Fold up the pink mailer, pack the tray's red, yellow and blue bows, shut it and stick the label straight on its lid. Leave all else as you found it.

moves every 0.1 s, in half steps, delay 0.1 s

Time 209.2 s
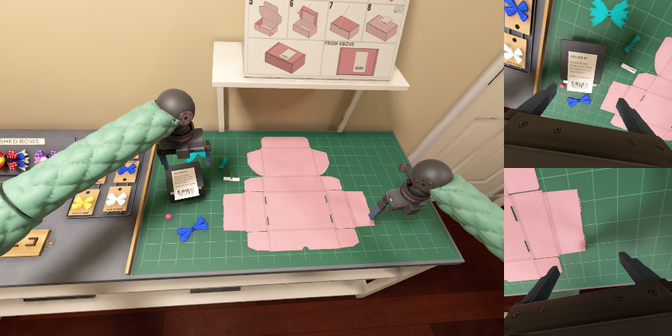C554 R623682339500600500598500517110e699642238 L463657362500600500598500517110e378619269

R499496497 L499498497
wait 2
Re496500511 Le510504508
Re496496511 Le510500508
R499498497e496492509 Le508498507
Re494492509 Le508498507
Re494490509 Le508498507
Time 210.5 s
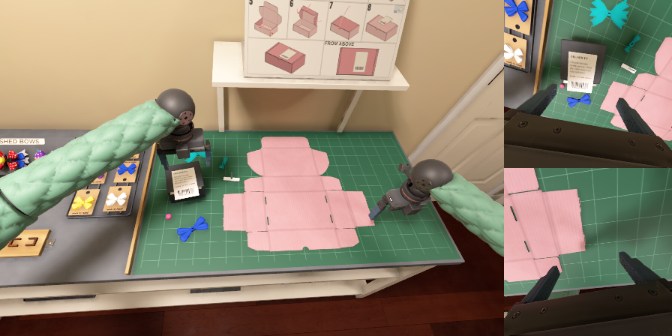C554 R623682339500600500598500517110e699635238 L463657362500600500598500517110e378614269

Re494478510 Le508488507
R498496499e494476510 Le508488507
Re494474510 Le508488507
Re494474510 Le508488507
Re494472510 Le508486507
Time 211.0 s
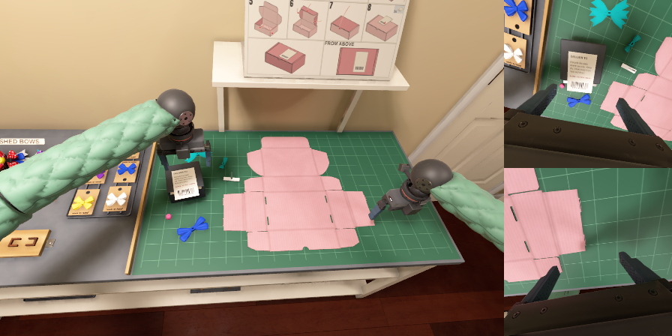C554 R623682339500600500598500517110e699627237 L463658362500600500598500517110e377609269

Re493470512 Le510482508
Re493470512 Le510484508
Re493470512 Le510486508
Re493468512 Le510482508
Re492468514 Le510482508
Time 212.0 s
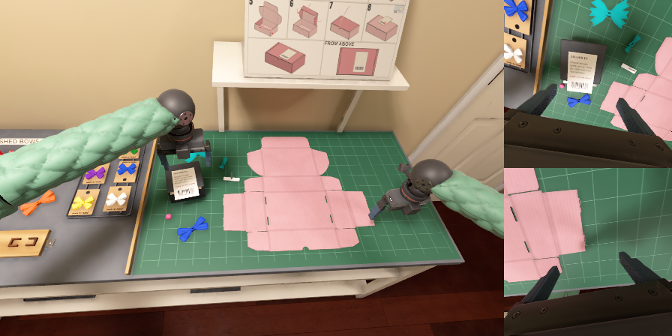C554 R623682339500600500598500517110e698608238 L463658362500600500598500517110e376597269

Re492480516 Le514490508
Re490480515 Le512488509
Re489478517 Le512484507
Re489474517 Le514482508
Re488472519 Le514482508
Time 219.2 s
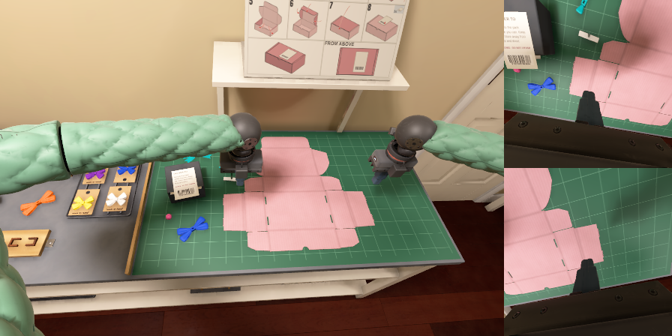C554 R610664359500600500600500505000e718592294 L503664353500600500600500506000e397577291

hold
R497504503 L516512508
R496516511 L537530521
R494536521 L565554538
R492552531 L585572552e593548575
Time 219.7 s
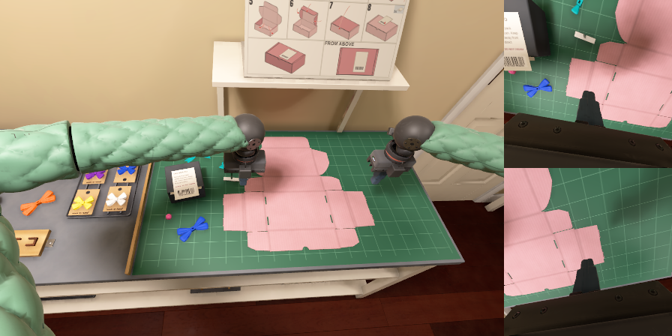C554 R609668361501600500600499505000e716594296 L510670357500600500600500506000e404581297

R490562541 L597578559
R489566545 L597578559
R485568544 L594582556
R486568542e452532529 L586580549e610556554
R487560540502498501500 L559566531
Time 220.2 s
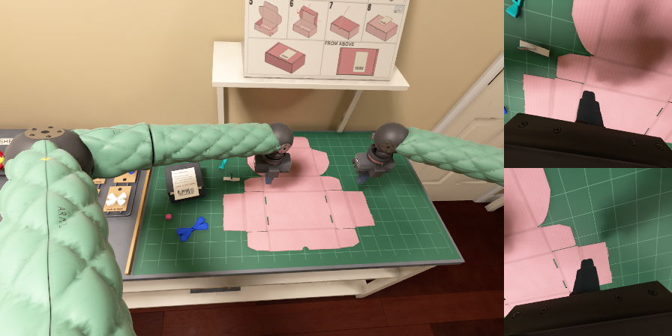C554 R606685372500600499600500506000e706603301 L532690372500600499600500506000e430595314

R488554536 L532552517
R489538523 L509536506
R492524514 L500520500
R497508507 L497512497
R499500502 L499512497
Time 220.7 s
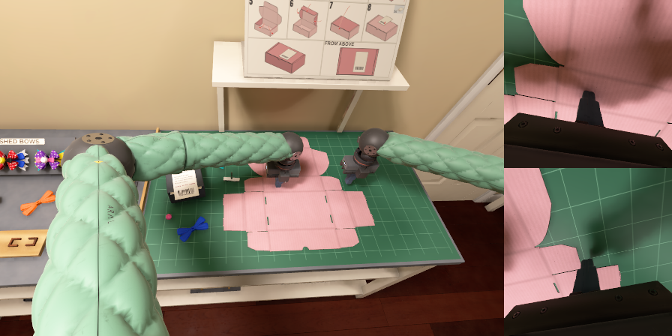C554 R604696379500600500600500506000e701607304 L539701375500600500600500506000e436600315

hold
hold
hold
hold
hold
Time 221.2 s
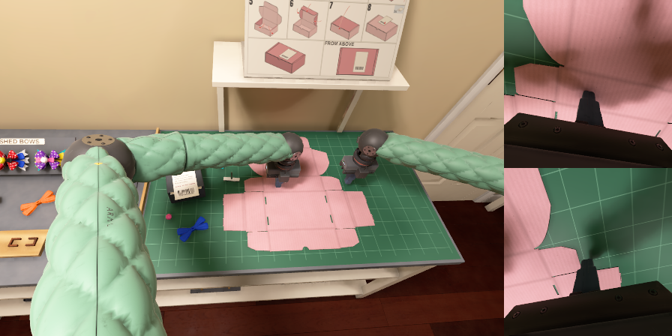C554 R604696379500600500600500506000e700607304 L539701375500600500600500506000e437600315

hold
hold
R499494497
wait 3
R494514498
R493528497
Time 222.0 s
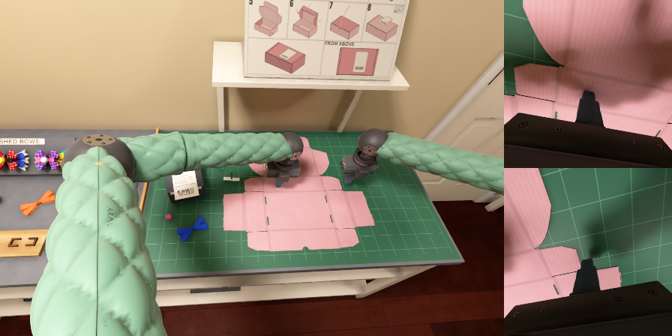C554 R604697379500600500600500506000e700608304 L539701375500600500600500506000e437600316

R493528497
R492516499
R488506497
R486500497
R490498498
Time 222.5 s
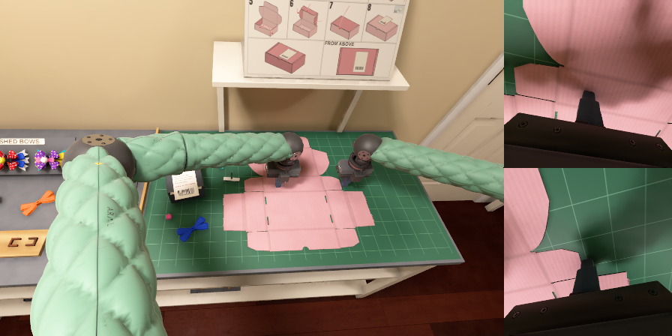C554 R602702379500600500600500506000e698610305 L539701375500600500600500506000e437600316

R492496499
R490486498e489496511 L499512497
R486472499e491490512
R479458498e493488512
R474450496
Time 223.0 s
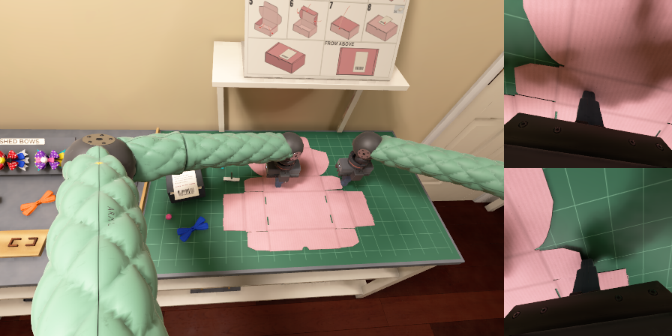C554 R601697379501600500600499506000e698608306 L539701376500600500600500506000e437600316

R465450497501500503500
R457456496
R452468496
R448478495 L500512496500500500500
R444490495500500506500
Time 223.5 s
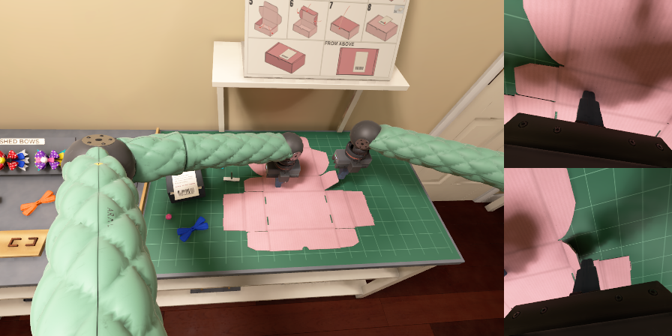C554 R590687378500600500600500506000e694606310 L539701376500600500600500506000e437600316

R448494497501500509500
R446502494500500511500e469516514
R440512494500500511500e461520517
R442524495500500511500
R450536496501500509500
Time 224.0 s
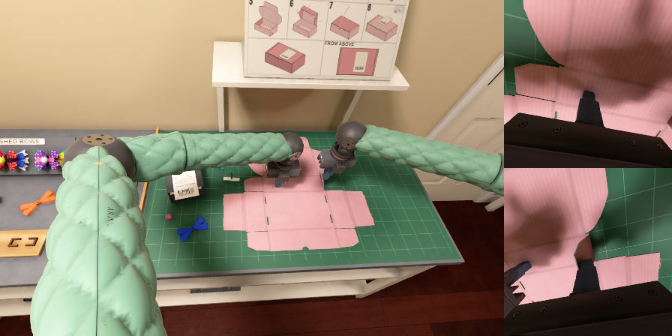C554 R577690378492600500600508506000e687610312 L539701376500600500600500506000e437600316

R460546497499500508500
R473546498499500508500 L497510497
R486534497500500506500 L491494496
R494518498 L476478495
R499506497 L436468492e453478482
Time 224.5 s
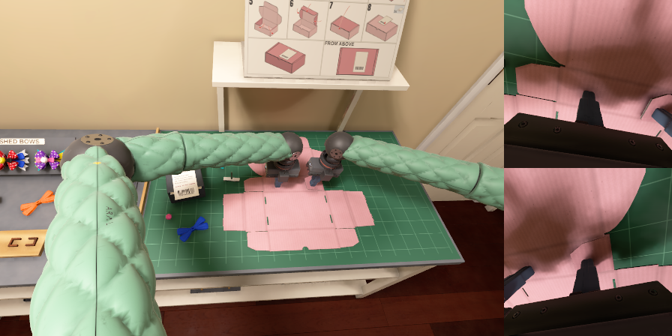C554 R571699378486599499599514506000e683617312 L535699375500600500600500506000e435599315

R500508496 L397470490e428472465
L370482488e416478452
L367494489e418484446
L391504492e439492457
R500508496 L434508493e469500475
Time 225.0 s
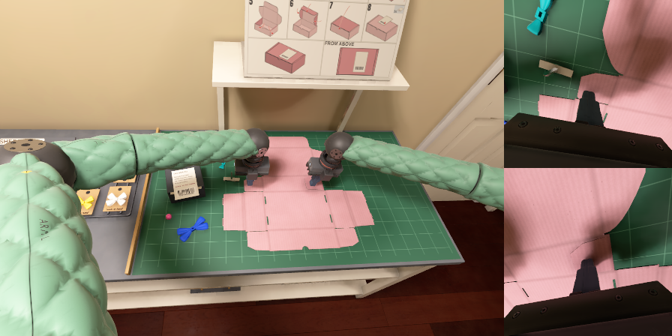C554 R571699378486599500599514506000e683617311 L506697373500600500600500506000e413593302

L474516496
L496524499
L509522499
L507516498
L511506500
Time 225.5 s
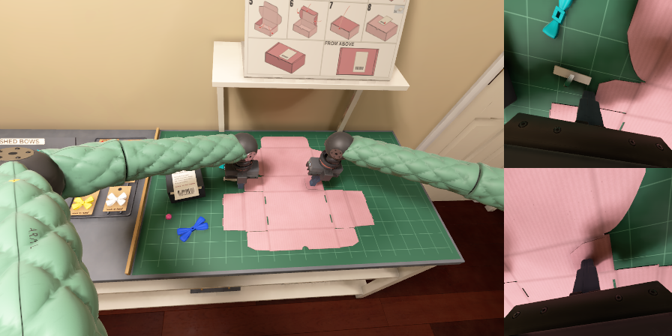C554 R571699378486599499599514506000e683617312 L504702373500600500600500506000e413595301

L513500499
hold
L509498499
L511488498
L513476499
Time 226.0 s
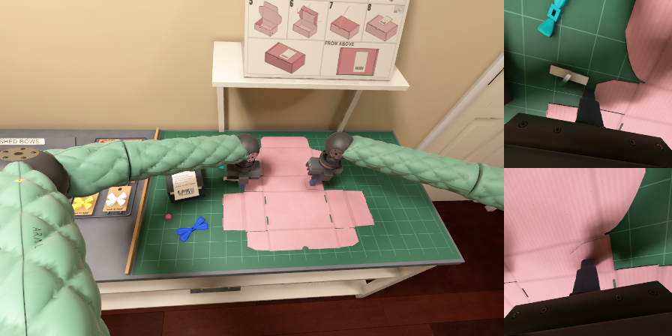C554 R571699378487599499599513506000e683617312 L505701373499600500600501506000e414595302

L520460499
L528450500e511484515
L537450499e516484519
L545454500e522490521
L549466500e526498521
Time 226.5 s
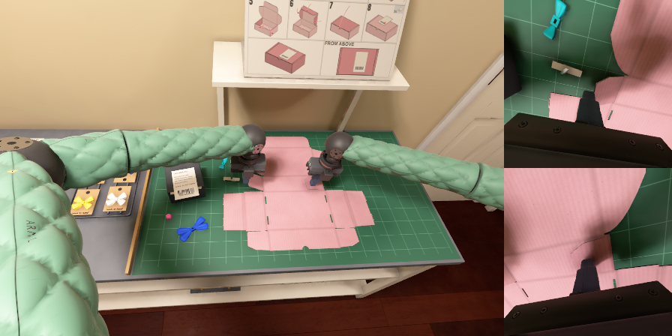C554 R571699378487599500599513506000e683617312 L511689373499600500600501506000e415590304

L554478500e534504524
L556492500500500494500e536514523
L556502500502500490500e530520516
L556504500503500488500
L558510501500500489500
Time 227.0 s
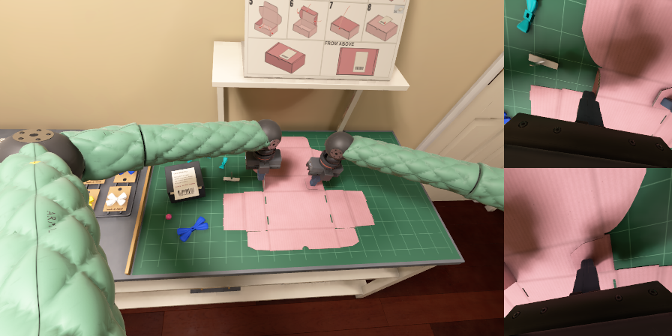C554 R571699378486599499599514506000e683617312 L524688374504600501600496506000e421592308

L558524501500500489500
L549536500502500490500
L539546498502500490500
L526546499501500492500e528534505
L513534499500500494500
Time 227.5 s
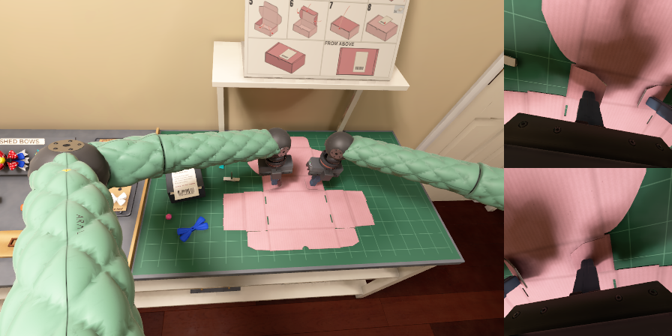C554 R571699378486599499599514506000e683617312 L536698374513599501599487507000e428600310

L504516500
hold
L498506499
hold
hold
R498490495 L498486499501500503500
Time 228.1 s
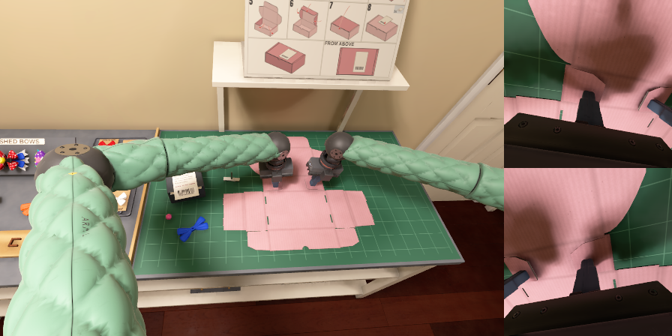C554 R571699378486599500599514506000e683617312 L536699375514599501599486506000e428601310

R498468495499500497500 L499462497500500504500
R501436492496500494500e495470519 L500430489500498506500
R502416484488498491500 L501414470500496511500
R500430466469500492500 L506432436500490511500e494466509
R496462449450504491500 L513466402498484510500
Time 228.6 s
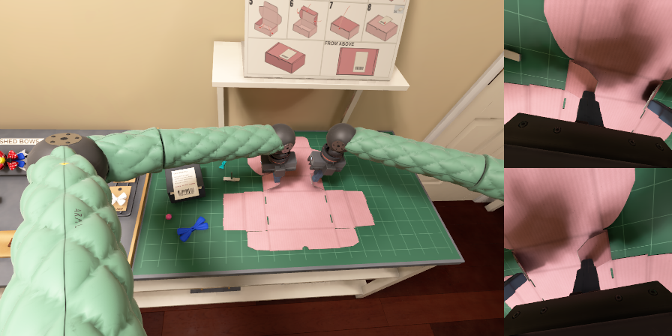C554 R571687375491599493599510506000e683610315 L537686371508600501599492509000e425593311

R490492449446522483500 L515488385498478510500
R483508457456540476500 L516498382498470510500
R477518465468556466500e438520521 L517504386497452507500e502530490
R476520473479568460500e441516520 L519508396497434503500e503538488
R474520479487574456500 L520508405497420501500e503548482
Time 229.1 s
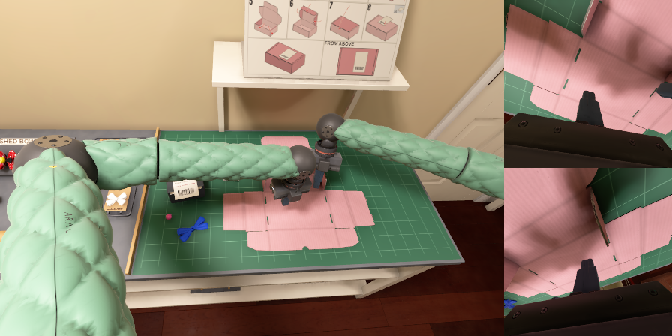C554 R567687364501590456592483466000e671614320 L541684340500600501589499546000e423598308

R476524480493574457500 L520510409498410499500e503560475
R476524480496576455500 L520510411500406500500e504564474
R479526481499574459500 L518512417500408500500
R484520485500558468500 L516514437500430500500
R489514489501542477500 L512516458500450500500
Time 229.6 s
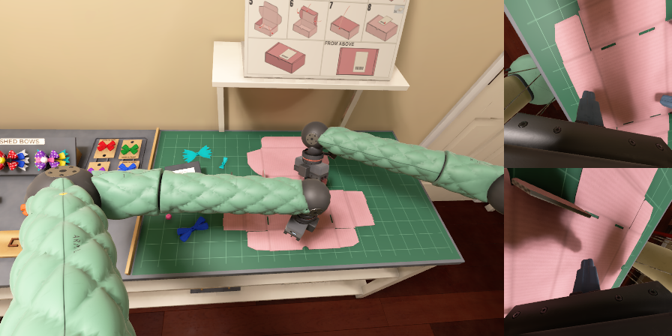C554 R562694360504587451547456424000e664619320 L546687320500600500537500593000e423614301

R490510492500534483500 L511518468500460500500
R490510492500532483500 L510518469500462500500e508548475
R492508493500528485500 L511520472500468500500e510582448
R494506493501522487500 L506522479500476500500e513610423
R494504493502518490500 L505526483500480500500e519618408
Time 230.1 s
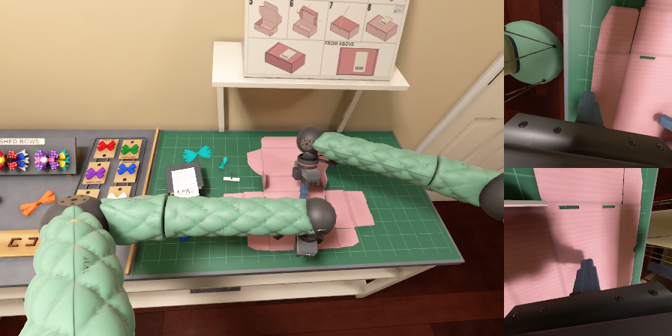C554 R559697358503587450515450415000e662621320 L549692312500600500503500600000e425632289

R496506494501514492500 L503520488500484500500e518592426
R499510497 L500512494e513548460
R501516498 L500504500502498501500
R500514500500500500500
R501512498 L501498498
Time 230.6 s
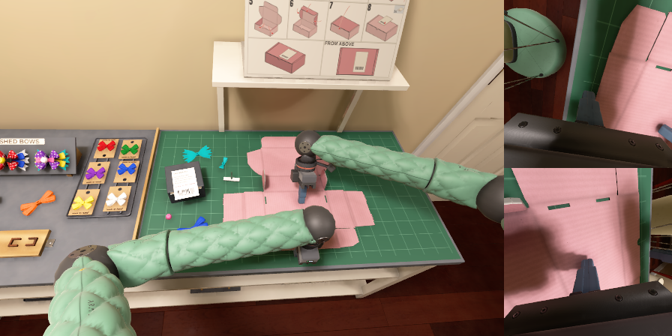C554 R558700357503587450505450414000e661623319 L549696310500600500494500600000e427644279

hold
hold
hold
L500514504
L502530507
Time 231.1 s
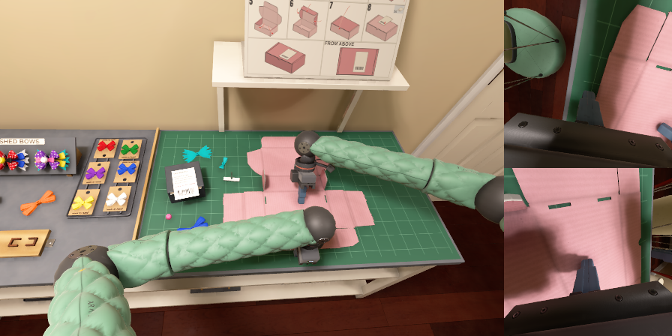C554 R558700358503586450505450414000e660623319 L549696310500600500494500600000e428644278

L502530507e508514490
L500516506e510518487
L501506509e510518485
L499500513e511516489
L499500514e508510495
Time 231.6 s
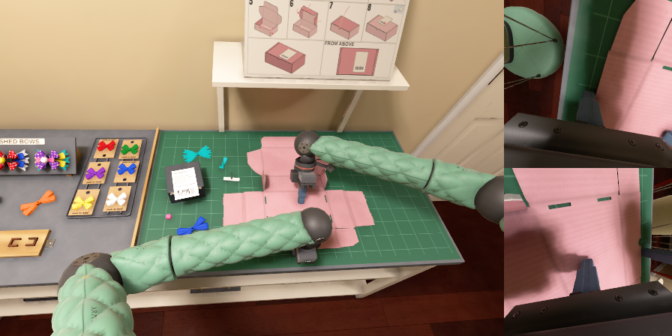C554 R558700358503586450505450414000e660623319 L549702313500600500494500600000e429648275

hold
L500490506
L499476508
L499460513
L499450519
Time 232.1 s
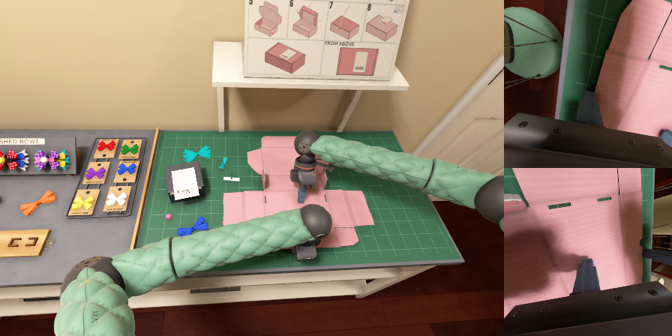C554 R558700358503587450505450413000e660622320 L549698314500600499494501600000e430648275

L500448528
L501450537e505476532
L500460543509500499500
L501474548515500500500
L499486551521500502500
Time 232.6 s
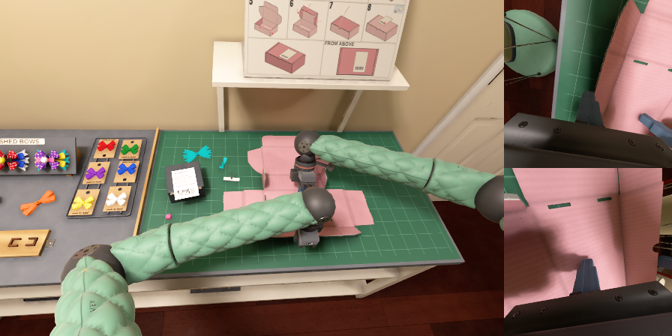C554 R558700358503587451505451413000e660622320 L548688321500600501494499600000e430644281

L498498555525498501500
L496510559528498500500
L496516561530500501500e504508495
L496520554529500503500e510526480
L498522544527500502500e514538469
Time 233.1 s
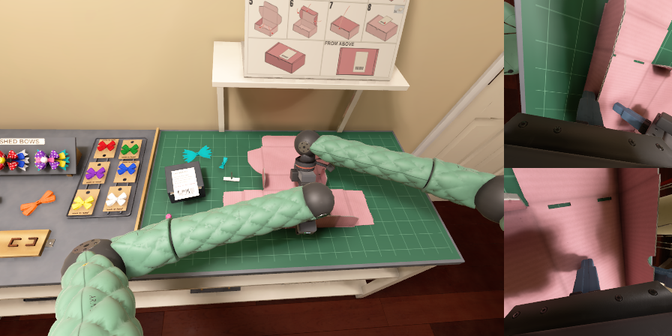C554 R558700358503587451505451413000e660622319 L548689336499597523494477597000e431645280

L498522532521500502500e513536466
L498522523517500500500e513530473
L499522514e511526477
L498524510e514526480
L498522506
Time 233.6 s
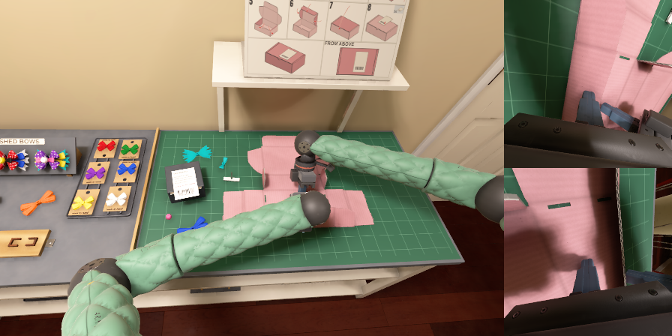C554 R558700358503587451505451413000e660622319 L547694342498593537494462593000e433653273

hold
hold
hold
hold
hold
